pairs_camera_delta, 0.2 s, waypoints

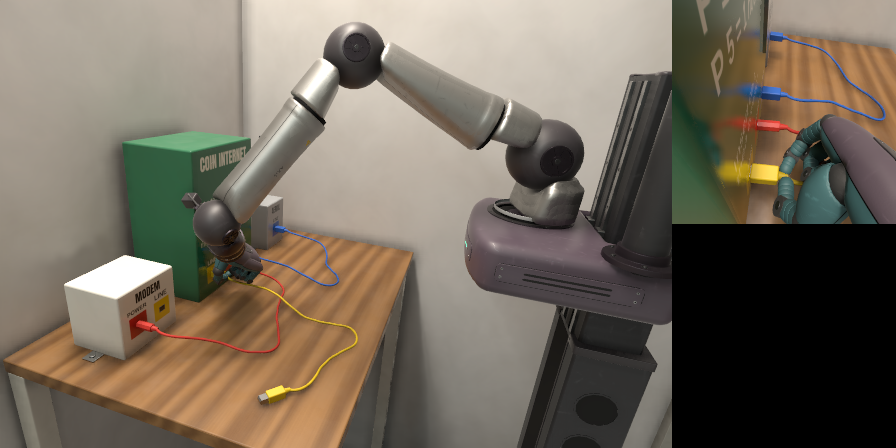R -236 120 873, -45 74 50, 57 -18 80, 0, tips 15 38 106, 19 53 108, 6 45 63, -10 43 56, -22 42 51. Camera 464, 6 -94 -34

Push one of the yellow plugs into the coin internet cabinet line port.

position x=-10 y=-4 z=+2 rotation rx=+0.1 ry=-0.3 rz=+0.3 thumb thumb_x=+4 thumb_y=+12 thumb_z=-7 index index_x=+2 index_y=-14 index_z=-9 middle middle_x=+0 middle_y=-1 middle_z=+1 ring ring_x=+0 ring_y=+0 ring_z=+0 little little_x=+1 little_y=-1 little_z=+1
